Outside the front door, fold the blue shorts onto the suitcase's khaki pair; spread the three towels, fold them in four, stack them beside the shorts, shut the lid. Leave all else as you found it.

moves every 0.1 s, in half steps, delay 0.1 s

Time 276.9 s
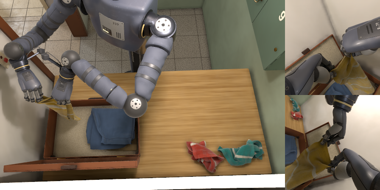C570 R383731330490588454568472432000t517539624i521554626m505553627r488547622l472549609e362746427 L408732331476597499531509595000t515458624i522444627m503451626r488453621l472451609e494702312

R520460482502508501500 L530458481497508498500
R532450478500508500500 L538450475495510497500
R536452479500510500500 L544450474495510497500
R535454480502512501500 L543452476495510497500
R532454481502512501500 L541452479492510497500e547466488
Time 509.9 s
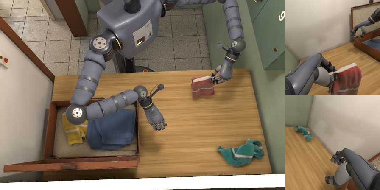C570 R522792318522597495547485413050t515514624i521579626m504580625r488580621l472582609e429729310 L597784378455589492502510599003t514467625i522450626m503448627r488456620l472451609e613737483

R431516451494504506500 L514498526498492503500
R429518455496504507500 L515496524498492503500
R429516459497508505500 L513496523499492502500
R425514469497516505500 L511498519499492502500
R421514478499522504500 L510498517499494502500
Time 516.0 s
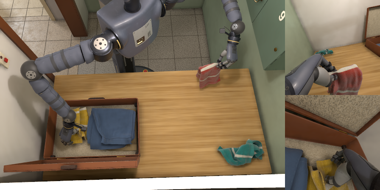C570 R393838304505599509449510415050t515514624i521579626m504580625r488580621l472582609e374723360 L609784398457588477477514596003t514467624i522450626m502447628r487456620l472451609e605731508

R500516500
R500514500e507502483
R500510500e508498481
Re508496488
R500502500
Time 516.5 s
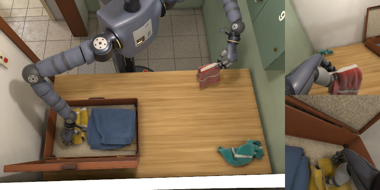C570 R393842304505599509449510415050t515514624i521579626m504580625r488580621l472582609e376725356 L609784398457588477477514596003t514467624i522450626m502447628r487456620l472451609e605731508

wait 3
Rt501500500
R500502500i501501500
R500504500
Re505496489 Le501500498
R500504500
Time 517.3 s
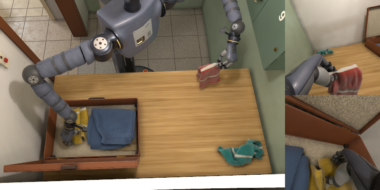C570 R393842304505599509449510415050t515514624i521579626m504580625r488580621l472582609e376725355 L609784399457587477477514596003t514467624i522450626m502447628r487456620l472451609e605731508

Ri500501499
hold
hold
Rt500505500i500496500m500495500r500495500l500495500
hold
Rt500505500i500496501l500495500
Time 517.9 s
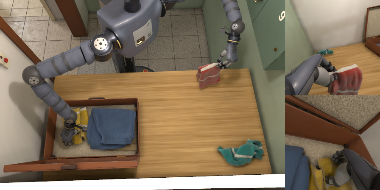C570 R393843304505600509449510414050t515514624i521579625m504579625r488579621l472581609e377724354 L609784399457587477477514596003t514467624i522450626m502447628r487456620l472451609e605731508

Rt500505500i500496501m500495500r500495500l500495500
Ri500496500l500495500
Rt500505500i500494500m500495500r500496500l500495500
Rt500505500i500494500m500496500r500496500l500495500
Rt500505500m500496500r500496500l500495500
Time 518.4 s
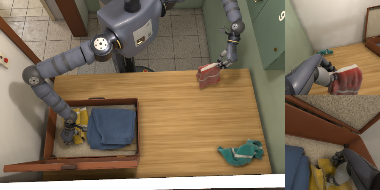C570 R393843304505599509449510415038t515519625i521572625m504572625r488572621l472572609e377724354 L609784399457587477477514596003t514467624i522450626m502447628r487456620l472451609e605731508

Rt500506500i500494500m500496501r500496500l500495500
Rt500507500i500494500m500496501r500496500l500495500
Rt500507499i500494499m500495500r500496500l500495500
Rt501508500i500493500m500494500r500496500l500495500
Rt501507500i500494500m500494500r500496500l500495500
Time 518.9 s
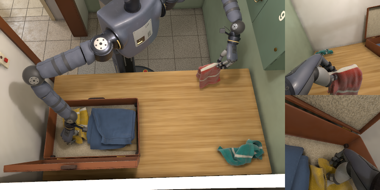C570 R393843304505599509449510415026t514524625i521564626m504566626r488566621l472564609e377724354 L609784399457587477477514596003t514467624i522450626m502447628r487456620l472451609e605731508

Rt501507500i500495500m500495500r500496500l501495500
Rt500508499i500493499m500494499r500496500l501495500
Rt500509499i500494500m500494500r500496500l500495500
Rt500509499i500494500m500494500r500496500l500495500
Rt500503499i500494500m500495500r500496500l500495500
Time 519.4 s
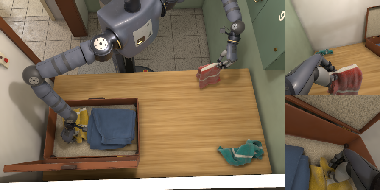C570 R393843304505599509449510415012t515530625i521556626m504558626r488560621l473557609e377724354 L609784399457587477477514596003t514467624i522450626m502447628r487456620l472451609e605731508

Ri499492498m500493499r500495500l500495500
Rm500493499r500495500l500495500
Rm500493499r500495500
Rt501511498m500497498r500492500
Rt503528490i499487494m501493495r500494500
